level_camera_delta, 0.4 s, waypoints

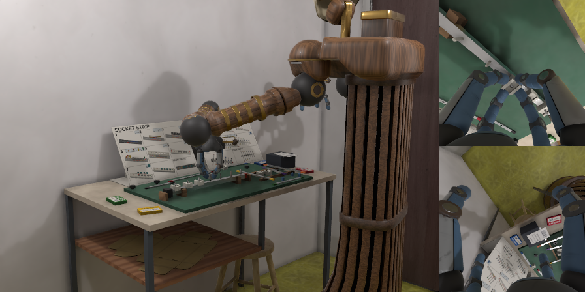R 516 255 2757, 0 100 0, -54 0 -84, 195, tips 0 -110 179, 109 0 179, 0 109 179, -109 0 179. L -40 489 2074, 0 100 0, 67 0 -74, 26, tips 0 22 178, 21 1 177, 0 -24 178, -21 0 178. Base. Camera 573, 0 17 98, 100 0 0

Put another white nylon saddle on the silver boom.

R500500500500500500500 L500510500500499500485t500489494i487500493m501518491r511500494 B500500500
